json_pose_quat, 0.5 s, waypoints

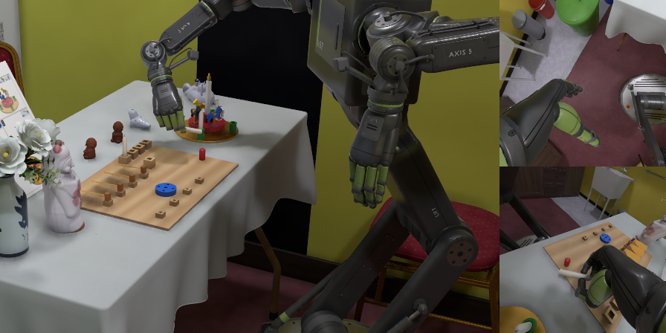R 354 -344 808, -32 5 -95, 11 99 1, 2, tips 17 32 106, 19 54 108, 7 44 67, -10 42 60, -22 40 54. L 141 430 1030, -47 -32 -83, -68 -47 56, 96, tips 15 12 123, 21 -106 124, 4 -106 125, -13 -107 122, -28 -104 102. Base. Camera 721 1685 1635, -24 -88 -41, -97 24 6
{"right": {"position": [0.354, -0.344, 0.808], "rotation": [0.164, -0.054, -0.985, -0.014], "gripper": 0.002, "thumb": [0.017, 0.032, 0.106], "index": [0.019, 0.054, 0.108], "middle": [0.007, 0.044, 0.067], "ring": [-0.010, 0.042, 0.060], "little": [-0.022, 0.040, 0.054]}, "left": {"position": [0.141, 0.430, 1.030], "rotation": [0.261, 0.846, -0.443, -0.139], "gripper": 0.096, "thumb": [0.015, 0.012, 0.123], "index": [0.021, -0.106, 0.124], "middle": [0.004, -0.106, 0.125], "ring": [-0.013, -0.107, 0.122], "little": [-0.028, -0.104, 0.102]}, "base": [0.000, 0.000, 0.000]}

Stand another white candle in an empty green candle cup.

{"right": {"position": [0.280, -0.372, 0.832], "rotation": [-0.135, -0.005, -0.991, -0.022], "gripper": 0.000, "thumb": [0.017, 0.033, 0.105], "index": [0.019, 0.052, 0.106], "ring": [-0.010, 0.042, 0.059]}, "left": {"position": [0.140, 0.430, 1.030], "rotation": [0.261, 0.847, -0.443, -0.138]}}
